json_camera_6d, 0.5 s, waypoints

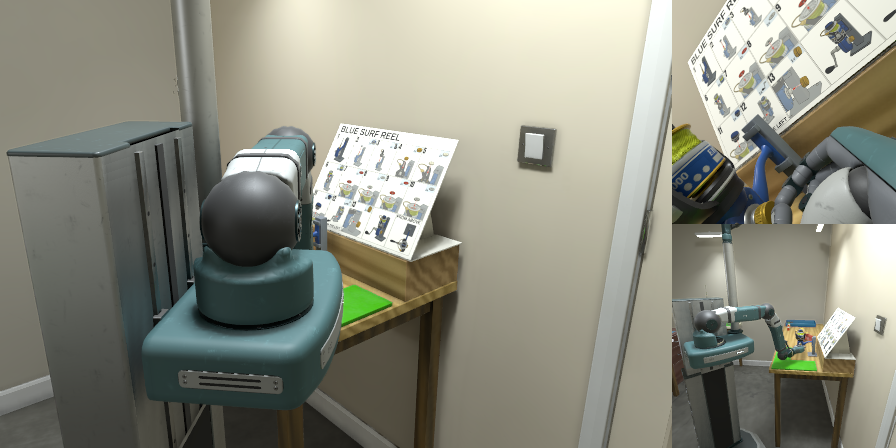R -105 80 1383, -57 -19 80, 82 -16 55, 0, tips 18 40 106, 19 51 108, 6 43 72. Base. Camera 1391, 0 -95 -30
{"arm": {"position": [-0.105, 0.080, 1.383], "rotation": [-0.023, -0.968, -0.249, 0.820, -0.160, 0.549], "gripper": 0.000, "thumb": [0.018, 0.040, 0.106], "index": [0.019, 0.051, 0.108], "middle": [0.006, 0.043, 0.072]}, "base": [0.000, 0.000, 0.000]}

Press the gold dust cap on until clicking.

{"arm": {"position": [-0.113, 0.077, 1.394], "rotation": [-0.023, -0.968, -0.249, 0.815, -0.163, 0.557], "gripper": 0.000, "thumb": [0.018, 0.041, 0.105], "index": [0.020, 0.049, 0.107], "middle": [0.006, 0.043, 0.069]}, "base": [0.000, 0.000, -0.001]}
